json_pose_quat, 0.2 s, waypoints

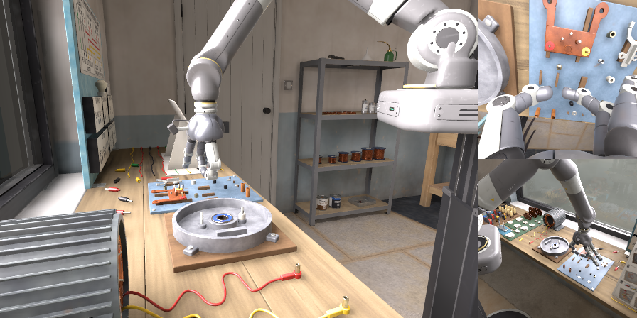R 608 47 57, 0 1 -100, 60 -80 0, 14, tips 0 -20 158, 30 122 160, 0 18 160, -30 125 157. Base. Camera 339 792 286, 22 -95 -22, -97 -23 0
{"arm": {"position": [0.608, 0.047, 0.057], "rotation": [0.003, -0.949, -0.316, -0.003], "gripper": 0.014, "thumb": [0.000, -0.020, 0.158], "index": [0.030, 0.122, 0.160], "middle": [0.000, 0.018, 0.160], "ring": [-0.030, 0.125, 0.157]}, "base": [0.000, 0.000, 0.000]}

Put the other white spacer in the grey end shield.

{"arm": {"position": [0.677, -0.029, 0.047], "rotation": [0.002, -0.833, -0.553, 0.001], "thumb": [0.000, -0.021, 0.158], "index": [0.030, 0.125, 0.156]}}
